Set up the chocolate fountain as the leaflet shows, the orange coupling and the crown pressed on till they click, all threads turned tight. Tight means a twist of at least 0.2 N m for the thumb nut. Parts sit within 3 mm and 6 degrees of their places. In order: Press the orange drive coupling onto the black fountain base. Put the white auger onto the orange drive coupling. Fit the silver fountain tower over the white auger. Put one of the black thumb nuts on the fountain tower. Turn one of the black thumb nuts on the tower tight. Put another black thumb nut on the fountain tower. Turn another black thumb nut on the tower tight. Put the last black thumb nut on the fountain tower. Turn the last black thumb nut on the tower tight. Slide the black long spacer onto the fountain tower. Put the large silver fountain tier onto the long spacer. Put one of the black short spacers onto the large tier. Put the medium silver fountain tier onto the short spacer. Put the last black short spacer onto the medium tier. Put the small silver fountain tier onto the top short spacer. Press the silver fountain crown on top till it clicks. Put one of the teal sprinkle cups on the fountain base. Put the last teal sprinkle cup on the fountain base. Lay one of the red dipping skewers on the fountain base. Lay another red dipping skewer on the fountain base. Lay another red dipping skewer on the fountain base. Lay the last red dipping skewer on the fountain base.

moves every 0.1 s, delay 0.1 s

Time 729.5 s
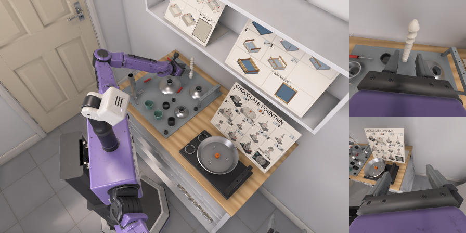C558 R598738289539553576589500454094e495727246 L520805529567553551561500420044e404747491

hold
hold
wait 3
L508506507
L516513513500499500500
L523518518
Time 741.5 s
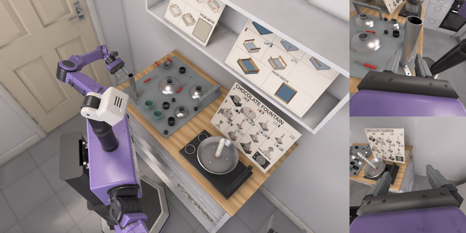C558 R598738289539553576589500454094e495727246 L430799501567544440433501426041e368738463

hold
hold
hold
hold
hold
L508505493
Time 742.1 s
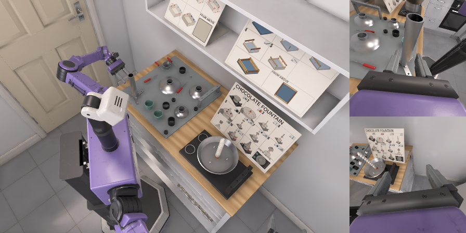C558 R598738289539553576589500454094e495727246 L430800501566544439432500426041e368738463

L516510485
L523514479499500501500
L523514479
L519511483e499502499
L513509487
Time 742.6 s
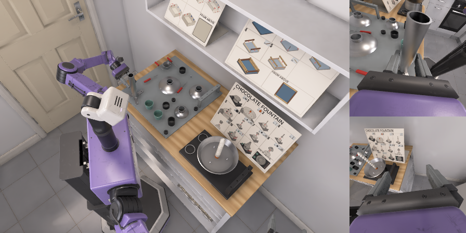C558 R598738289539553576589500454094e495727246 L438805494566544439432499426041e367741462

L507505493
hold
hold
L500500500500500500460
hold
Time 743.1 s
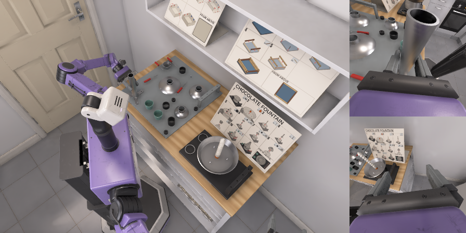C558 R598738289539553576589500454094e495727246 L439806492566544439432499426041e367740462

hold
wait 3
L501489500
L503479498499501500500
L514469492494504501500
L527466483489509503500e512492515
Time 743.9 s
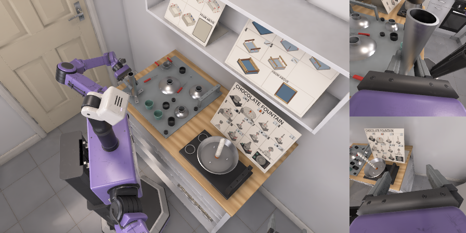C558 R598738289539553576589500454094e495727246 L441801491565543438432498427037e367739461

L544465474484516505500e524495531
L556466468481521507500e535499542
L563466464481525508500e544506548
L565466463483526507500e550512548
L563464461485527506500
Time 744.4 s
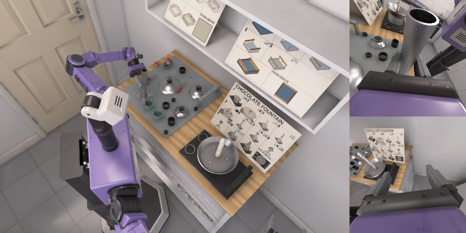C558 R598738289539553575589500454094e495727246 L460788480543531415417477450037e377738473

L561463458487527505500
L557462455489527505500
L553461452490528506500
L547460449492528506500
L542460446493528506500
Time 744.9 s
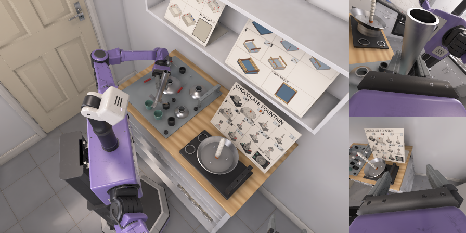C558 R598738289539553575589500454094e495727246 L485773462502517401407463492037e402747491

L536459443494527506500
L532460440496527507500
L527460437497527507500e580511495
L524460434499528507500
L520461432500527507500
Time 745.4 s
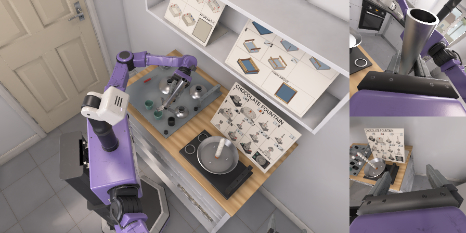C558 R598738289539553575589500454094e495727246 L500756438461509409416455532037e434753495

L517462430501526506500
L514464428503524505500
L513466427504522503500
L513469426505518500500
L515473428504514497500
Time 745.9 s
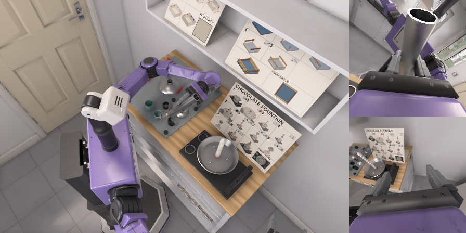C558 R598738289539553575589500454094e495727246 L508739406427508432439447559037e473751479

L518479434503508494500
L522485444502502491500
L528490456501496488500
L535493467499491485500
L545494477498486481500
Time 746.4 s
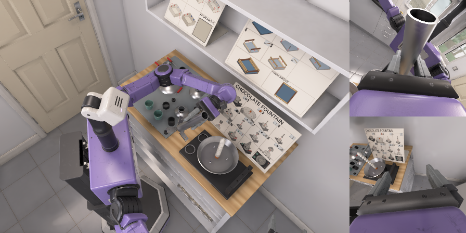C558 R598738289539553576589500454094e495727246 L517733382426520436435453560037e489743460

L556494485497481477500
L569492492496477472500
L576491497496475469500
L572491502497476470500
L559494505498480475500
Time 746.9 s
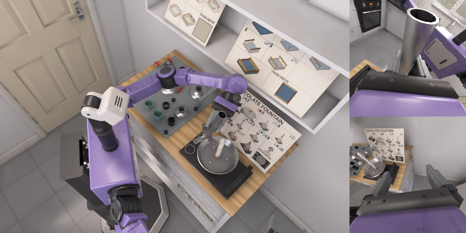C558 R598738289539553575589500454094e495727246 L541730378455538419411482542037e492737453

L539503506499486483500
L522511505
L509517504
L503518503
L501517502
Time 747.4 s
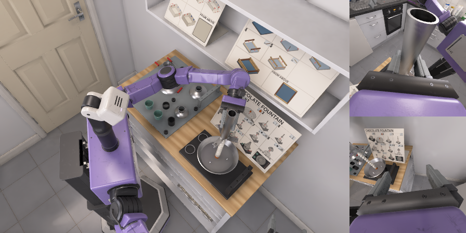C558 R598738289539553576589500454094e495727246 L554733379475544413404500528037e493736452

L500514502
L500509501
hold
hold
hold
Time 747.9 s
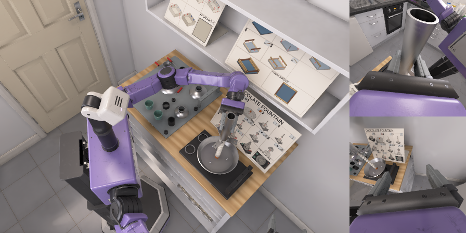C558 R598738289539553576589500454094e495727246 L554738380475544413404500527037e492739454

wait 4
L499499500499500500500
L499499499498501501500
L499501499
L499503500
L499506500
L499507500
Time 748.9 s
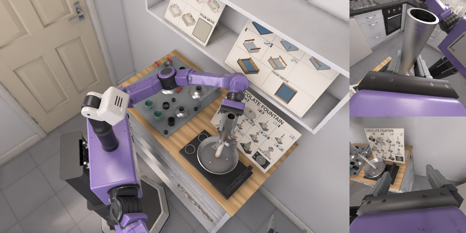C558 R598738289539553576589500454094e495727246 L554738379474542413404499528037e492740454

L499508500
L500508501
L500506501
hold
hold
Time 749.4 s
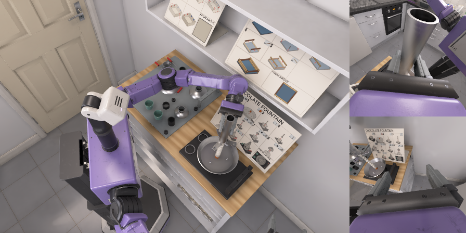C558 R598738289539553576589500454094e495727246 L554742379474542413404499528037e492742455

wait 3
L500512500
L500525500
L500538500
L500543501
L499545501
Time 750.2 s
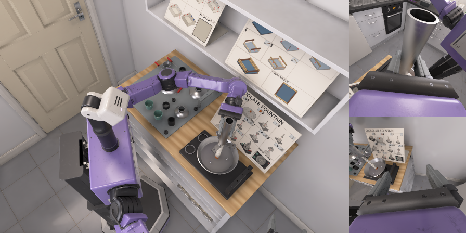C558 R598738289539553576589500454094e495727246 L554748379474542413404500528037e492745456

L499546500
L499546500
L500546500
L500542500
L500537500
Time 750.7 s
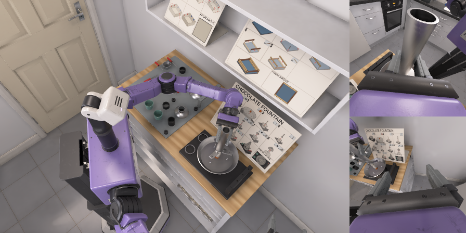C558 R598738289539553576589500454094e495727246 L554770379474542413404500528037e491756458

L499529500
L499521501
L499511501
hold
L500500500
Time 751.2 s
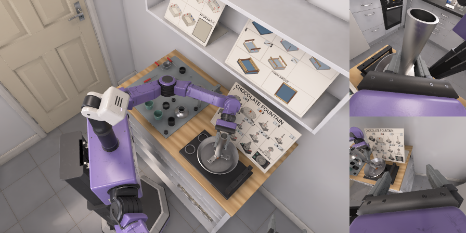C558 R598738289539553576589500454094e495727246 L554780379474542413404499528037e490760458

hold
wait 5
L499501499499501501500
L499503499
L500505500
L500505500500500500500
